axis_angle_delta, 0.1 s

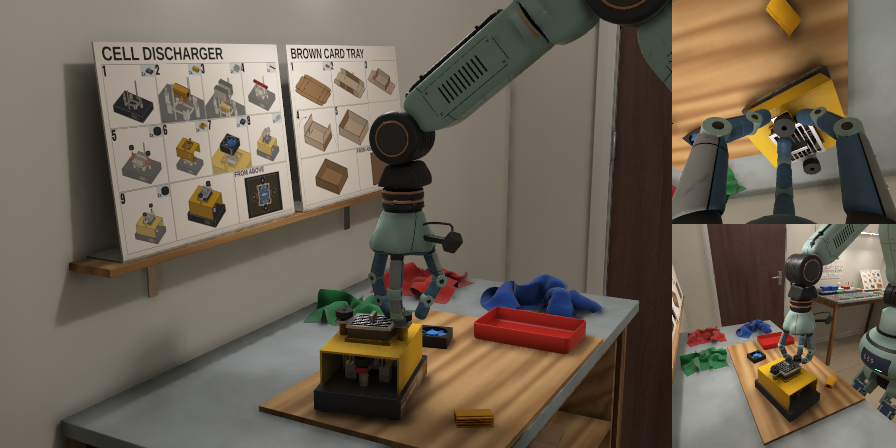R 493 32 139, -1 0 -100, 71 71 -1, 35, tips 0 -26 146, 22 12 146, -22 13 146. Base. Camera -24 1043 495, 52 -83 -20, -85 -53 -1

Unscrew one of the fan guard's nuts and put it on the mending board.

position: 0.0 0.0 0.0; rotation: 0.00 0.00 -1.00 30.4; gripper: 3.5; thumb: 0.0 0.0 0.0; index: -0.1 0.0 0.0; middle: 0.0 0.0 0.0
